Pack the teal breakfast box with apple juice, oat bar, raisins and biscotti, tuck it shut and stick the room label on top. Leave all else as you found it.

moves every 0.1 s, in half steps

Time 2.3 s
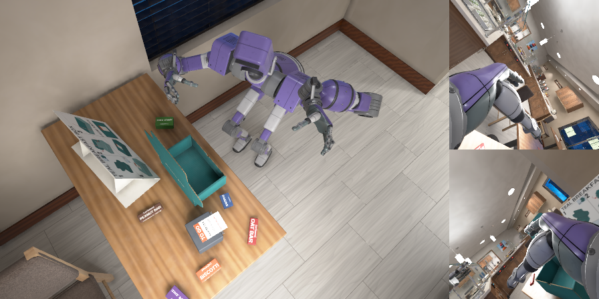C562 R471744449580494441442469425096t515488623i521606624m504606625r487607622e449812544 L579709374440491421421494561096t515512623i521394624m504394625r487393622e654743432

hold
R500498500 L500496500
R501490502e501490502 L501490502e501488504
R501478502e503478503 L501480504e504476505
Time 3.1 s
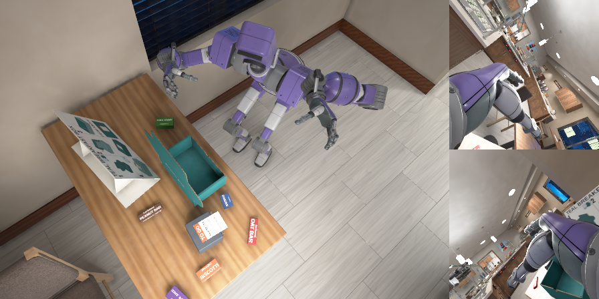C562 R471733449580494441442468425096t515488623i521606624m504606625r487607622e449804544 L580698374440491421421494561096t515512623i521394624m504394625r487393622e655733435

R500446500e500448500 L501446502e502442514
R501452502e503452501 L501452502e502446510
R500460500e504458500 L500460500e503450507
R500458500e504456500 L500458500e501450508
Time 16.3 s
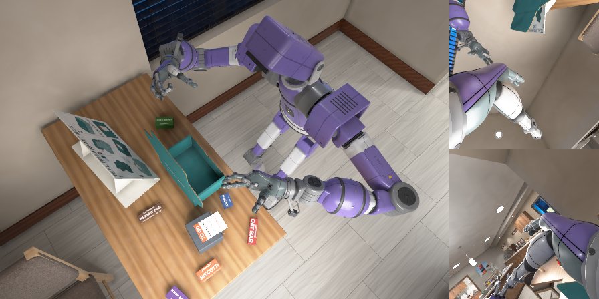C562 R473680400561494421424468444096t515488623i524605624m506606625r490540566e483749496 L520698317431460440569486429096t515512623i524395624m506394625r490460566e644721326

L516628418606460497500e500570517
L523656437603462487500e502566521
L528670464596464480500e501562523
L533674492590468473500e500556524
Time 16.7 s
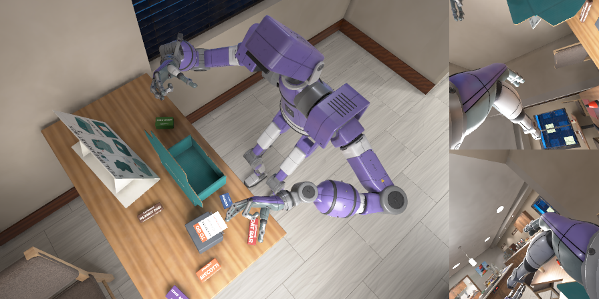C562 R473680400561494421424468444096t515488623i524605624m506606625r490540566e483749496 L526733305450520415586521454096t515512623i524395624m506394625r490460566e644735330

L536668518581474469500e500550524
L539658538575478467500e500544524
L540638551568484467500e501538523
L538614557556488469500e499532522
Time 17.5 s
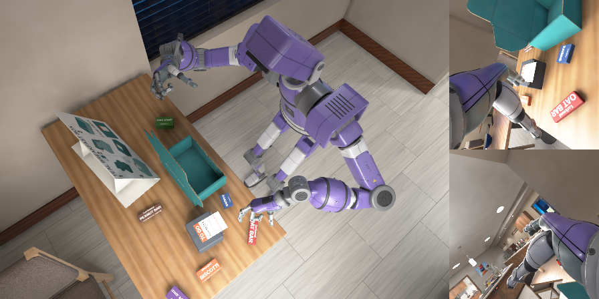C562 R473680400561494421424468444096t515488623i524605624m506606625r490540566e483749496 L541781325486587453599507484096t515512623i524395624m506394625r490460566e644750339

L510520520512498494500
hold
L500500500501500498500
hold
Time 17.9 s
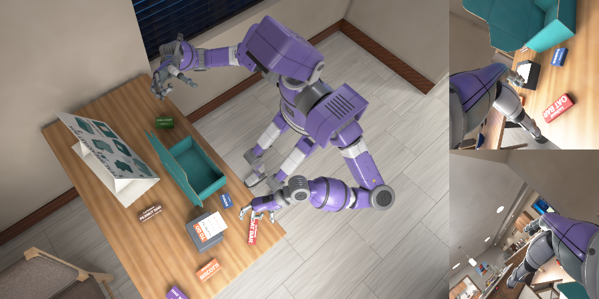C562 R473680400561494421424468444096t515488623i524605624m506606625r490540566e483749495 L542782327488589456599506485096t515512623i524395624m506394625r490460566e644751340

hold
R495520511506498512500t500503501i500494501m500497500 L500522503t500497501i500506501m500503500
R488544523513498524500t500505501i500492501m500495500 L501548506t500492501i500512501m500509500
R479566537520496534500i500493501 L503574507t500488501i500514501m500512500
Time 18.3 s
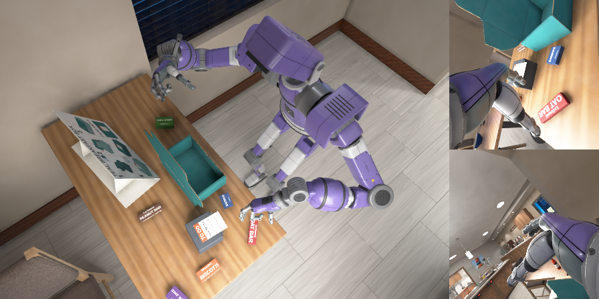C562 R471686403562505421428464441094t515491624i524598625m506603625r490540566e484750496 L542789328488589456599506485090t515507624i524404626m506400625r490460566e645753342

R476580544524494542500t500505501i500496500m500495500 L500584503t500489501i500510500m500512500
R475586546526494546500t500505500m500495500 L500572497i500504500m500505500
R475590546527494549500t500502500i500501500m501500500 L499552494t500495500i500502500m500505500
R475592549528494550500t500507501i500497500m500498500r500500499 L499526494t500500499i500499500m501500500
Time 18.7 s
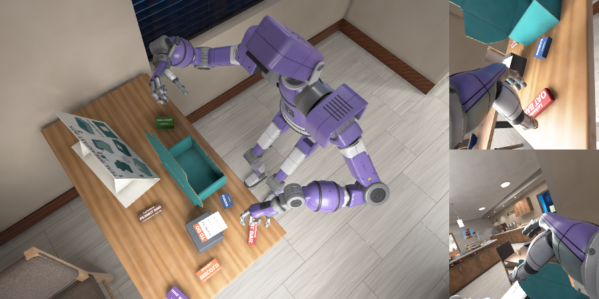C562 R466706413557539428444454431087t515496624i524597625m506599625r490540566e488752501 L542802327488589456599506485073t515497625i524410626m506409625r490460566e645758347

R476590547528494547500t500501500i499500500m500498500r501500500 Lt500493500i500504500m500504500r500500499
R476592547528494550500t500505501i500498500 Lt500499500i500501500m500502500r501500500
R477588545528494550500t500498500i500502500 Lt500493501i500502500m500503500
R479592547528494550500 Lt500501500i500499500m500501500r500500501
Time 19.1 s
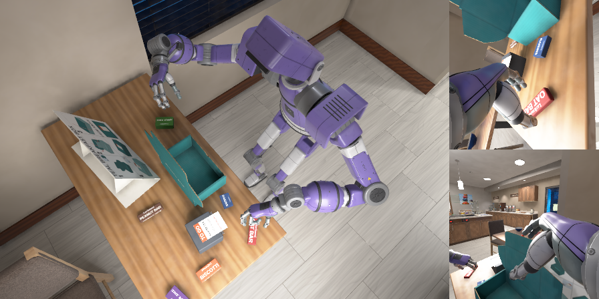C562 R461726423541569440463453420083t515499625i524596626m506597625r491540566e491752507 L542802327488589456599506485067t515493625i524412626m506411625r490460566e645758348

R479592547528494547500t500498499
R479594547527494544500r499500500
R480592545526496543500
R480592545524496542500
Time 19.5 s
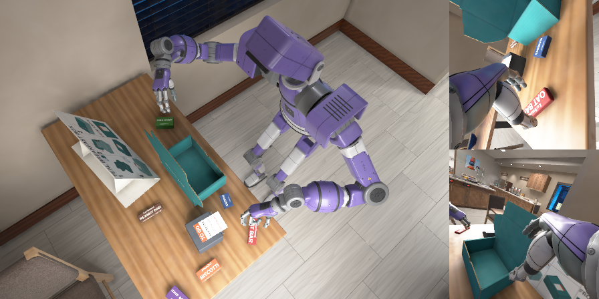C562 R456746433517588456480459411084t515498624i524597626m506597625r490540566e497754512 L542802327488589456599506485069t515495625i524412626m506411625r490460566e645758348

R480594545523496541500
R480594545524494539500
R480596545524496539500
R480594545524496539500
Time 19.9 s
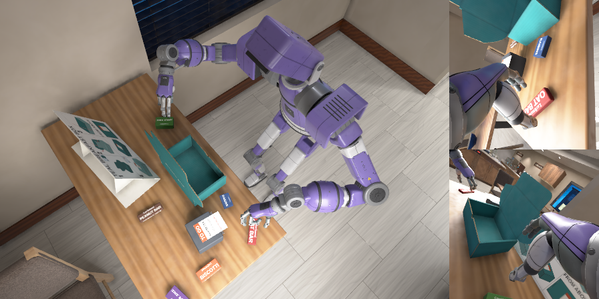C562 R450766443492595471493470405084t515498624i524597626m506597625r490540566e507759516 L542802327488589456599506485069t515495625i524412626m506411625r490460566e645758348

R480596545524496542500
R480600545526494546500
R480600542526494546500
R480596535522496535500
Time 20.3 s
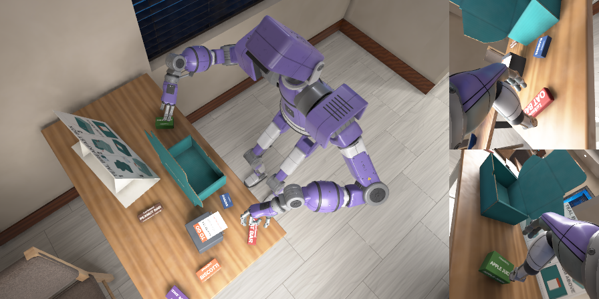C562 R445786453464592486503487401084t515498624i524597626m506597625r490540566e518764518 L542802327488589456599506485069t515495625i524412626m506411625r490460566e645758348

R481586526514498525500
R486568517508498516500
R490546507506500509500
R494522501
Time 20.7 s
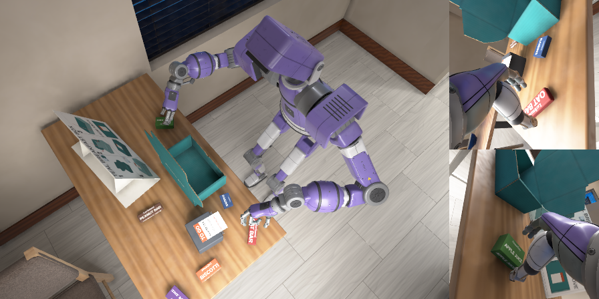C562 R442799456455589491505493400084t515498624i524597626m506597625r490540566e523767517 L542802327488589456599506485069t515495625i524412626m506411625r490460566e645758348

hold
hold
hold
R498514496t500506500i500496500m500495500
R496528492
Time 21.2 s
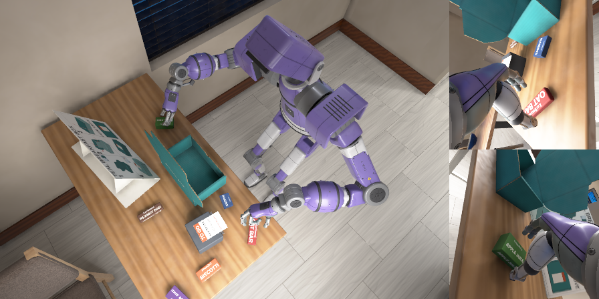C562 R442801455455589492505493400079t515500624i524595626m506594625r490540566e523767517 L542802327488589456599506485069t515495625i524412626m506411625r490460566e645758348

R493536493t500506500i500496500m500495500
R493534495t500506500i500496500m500495500e502514484
R494532498t500506500i500496500m500495500
R494526498t500506500i500496500m500495500
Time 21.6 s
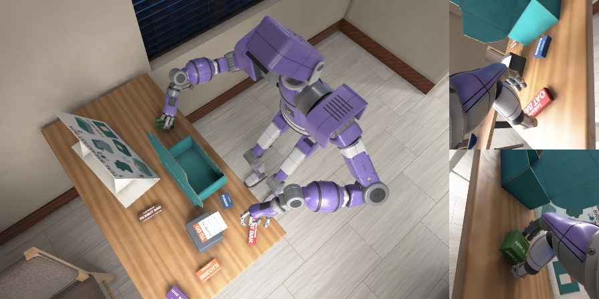C562 R440807454455589492505493400068t515507624i524590626m506589625r490540566e523770514 L542802327488589456599506485069t515495625i524412626m506411625r490460566e645758348

R496512499t500505500i500496500m500495500
R498506499t500505500i500496500m500495500
Rt500505500i500496500m500495500
R500500500i500496500m501500500
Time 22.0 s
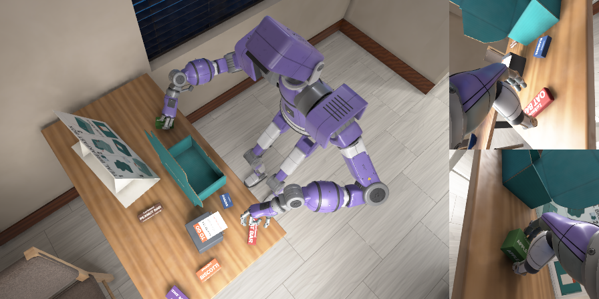C562 R440809454455589492505493400056t515513624i524585626m506583625r490540566e523770513 L542802327488589456599506485069t515495625i524412626m506411625r490460566e645758348

Rt500504500i500495500m500501500
Rt500503500i500495500m500502500
Rt500504500i500495500
Ri500501500
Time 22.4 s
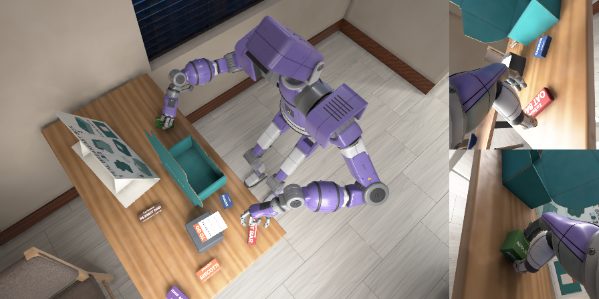C562 R440809454455589492505493400051t515518624i524582626m506585625r490540566e523770513 L542802327488589456599506485069t515495625i524412626m506411625r490460566e645758348

Rt500503500
Rt500502500i500498500m500498500
Rt500510498i500492499m500494499r500500498
Rt501518496i499488498m500490498r500500497
Rt501520495i499488498m500491498
Rt501520496i499487499m500491499r500500497
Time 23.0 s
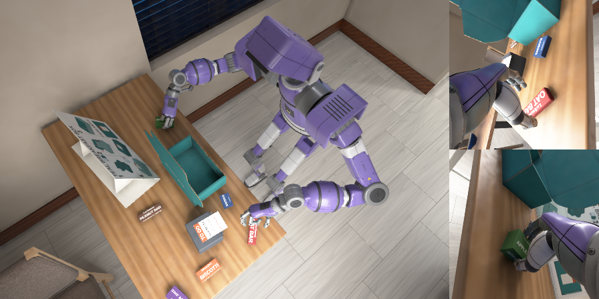C562 R440809454455589492505493400045t515520624i524580625m506581625r490540563e523770513 L542802327488589456599506485069t515495625i524412626m506411625r490460566e645758348

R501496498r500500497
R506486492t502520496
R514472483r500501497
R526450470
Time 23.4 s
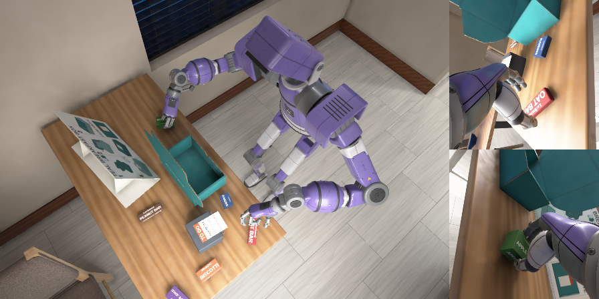C562 R442805452455589492505493400045t515520624i524579626m506580625r490541560e523770514 L542802327488589456599506485069t515495625i524412626m506411625r490460566e645758348

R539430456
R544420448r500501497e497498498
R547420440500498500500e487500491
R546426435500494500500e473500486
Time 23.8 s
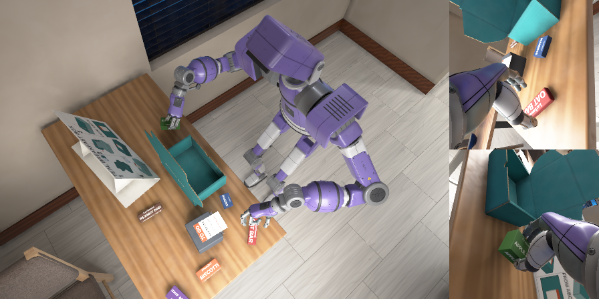C562 R451789440455589492505493400035t516526623i524575625m506576625r490542557e523769513 L542802327488589456599506485069t515495625i524412626m506411625r490460566e645758348

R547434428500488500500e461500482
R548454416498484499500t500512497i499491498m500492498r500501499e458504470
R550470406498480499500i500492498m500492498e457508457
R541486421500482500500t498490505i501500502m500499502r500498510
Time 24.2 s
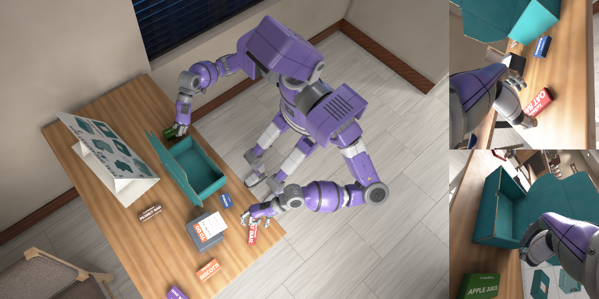C562 R461780423456589486517493402005t517544619i523561623m506566622r490543556e514770507 L542802327488589456599506485069t515495625i524412626m506411625r490460566e645758348

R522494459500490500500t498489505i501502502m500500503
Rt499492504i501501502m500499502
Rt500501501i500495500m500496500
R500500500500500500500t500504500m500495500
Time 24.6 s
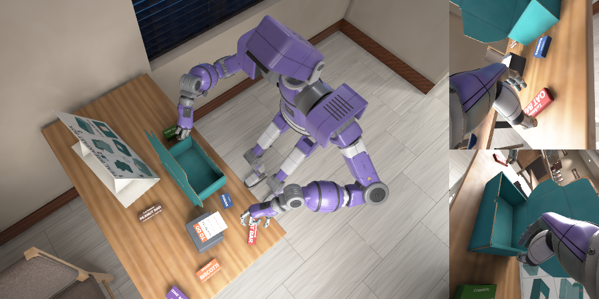C562 R463780420457589485519493402016t515534624i524563625m506566625r490540566e512771505 L542802327488589456599506485069t515495625i524412626m506411625r490460566e645758348

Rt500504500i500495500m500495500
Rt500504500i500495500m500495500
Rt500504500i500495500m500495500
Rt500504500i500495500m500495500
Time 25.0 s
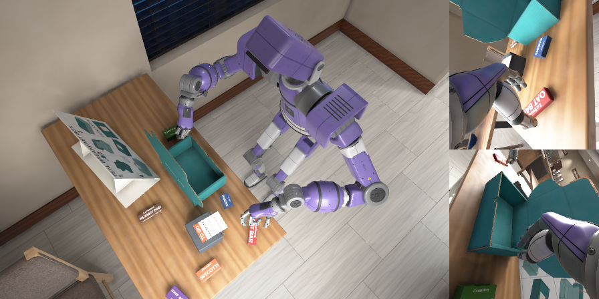C562 R463780420456589486519494402004t515539624i524556626m506560625r490540566e512771504 L542802327488589456599506485069t515495625i524412626m506411625r490460566e645758348

Rt500504500i500495500m500495500
R497502508500498500500t500492500i500507500m500503500 L500494500
R492506521502492501500t500485500i500513500m500510500 L502484501
R484510543503482500500t500480500i500518500m500516500 L502482501
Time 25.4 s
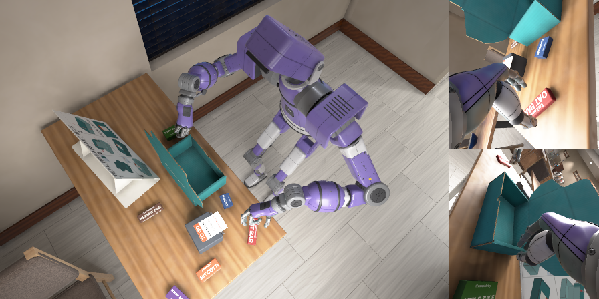C562 R462781423457589484523494403017t515532624i524563626m506563625r490540566e512770506 L542800327488589456599506485069t515495625i524412626m506411625r490460566e645758347

R477512567504472501500t500480500i500518500m500518500 L502496497
R471522582504468501500t500481500i500519500m500518500e508468550 L502510494
R473538586505468503500t500481500i500519500m500518500e517476542 L500516493
R476554571504472501500t500481500i500519500m500518500e515488523 L498516496
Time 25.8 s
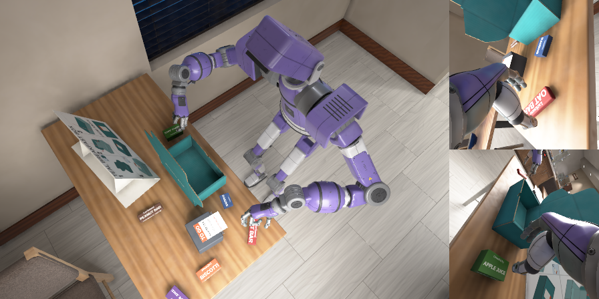C562 R457787439460589478544497410063t515508625i524586626m506586625r490540566e514764516 L542802326488589456599506485069t515495625i524412626m506411625r490460566e646757347

R477568545504478501500t500486500m500513500e507498507
R481566516503486502500
R487552501503492502500
R492528497502496501500
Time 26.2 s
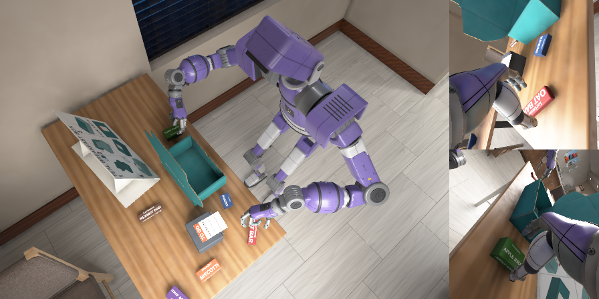C562 R453798442462589475552499415084t515497625i524595626m506596625r490540566e514764516 L542802326488589456599506485069t515495625i524412626m506411625r490460566e645758347

Ri500501500
hold
R500500500
hold
R498506499t500504500i500497500m500495500
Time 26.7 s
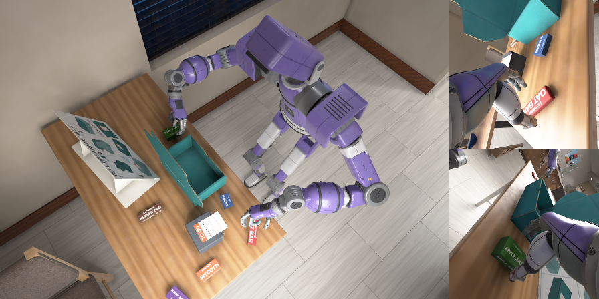C562 R453799442462589476552499415084t515497625i524596626m506596625r490540566e514764515 L542802326488589456599506485069t515495625i524412626m506411625r490460566e645758347

R494520498
R491532496i500497500m500495500
R490534493t500503500i500497500m500495500
R490532493t500504500i500497500m500495500
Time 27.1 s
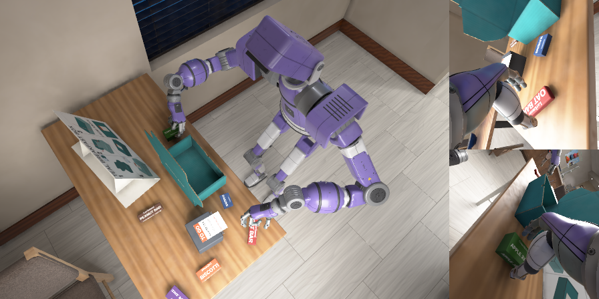C562 R451805441462589476552499415074t515502625i524592626m506589625r490540566e514766513 L542802326488589456599506485069t515495625i524412626m506411625r490460566e645758347

R492530494i500497500m500495500
R495522497t500503500i500497500m500495500
R498512499t500503500i500497500m500495500
Rt500503500i500497500m500495500
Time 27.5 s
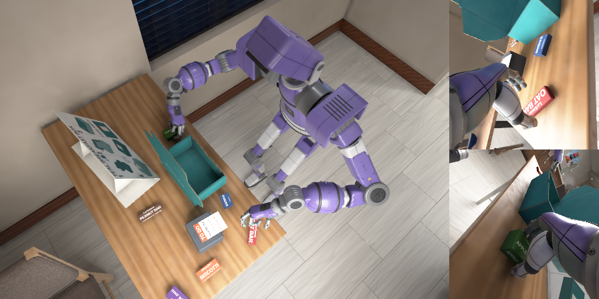C562 R450809440462589476552499415065t515506625i524588626m506583625r490540566e513767511 L542802326488589456599506485069t515495625i524412626m506411625r490460566e645758347

Rt500503500i500497500m500495500
Rt500503500i500497500m500495500
Rt500504500i500497500m500495500
Ri500496500m500501500
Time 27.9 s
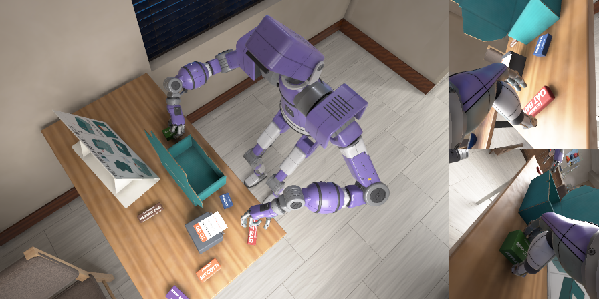C562 R450809440462589476552499415057t515509625i524585626m506578626r490540566e514767511 L542802326488589456599506485069t515495625i524412626m506411625r490460566e645758347

Rt500504500m500502500
Rt500504500i500496500
Rt500504500i500496500
Rt500504500i500496500
